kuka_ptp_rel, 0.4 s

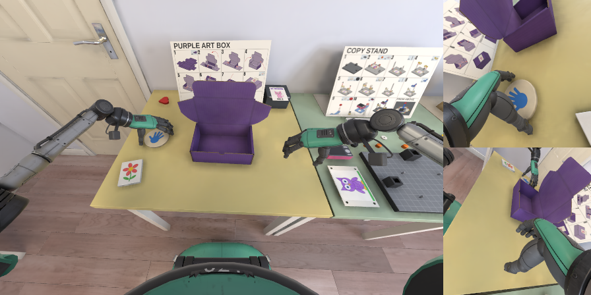R joints 13 71 -14 113 97 -63 -49, 417 -267 851, 0 2 -100, 36 93 2, 80, tips 15 -1 124, 21 94 125, 4 94 125, -12 95 122, -28 96 107. L joints 48 48 -43 70 92 -61 -65, 574 289 773, 7 0 -100, -44 90 -4, 96, tips 14 18 121, 22 -117 119, 4 -118 123, -15 -127 112, -35 -118 91. Torso joints 236. Base. Head 0 45. Camera 138 0 1279, 61 0 -80, 0 -100 0

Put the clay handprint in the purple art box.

R: PTP_REL {A1 0.39, A2 -0.23, A3 -0.26, A4 -0.08, A5 -0.23, A6 -0.20, A7 0.17}
R: GRIP(79.8)
L: PTP_REL {A1 0.06, A2 -0.49, A3 0.05, A4 -0.82, A5 -0.06, A6 -0.01, A7 -0.51}
L: GRIP(95.7)
L: SET_thumb({thumb_x -2.0, thumb_y -0.2, thumb_z -0.4})
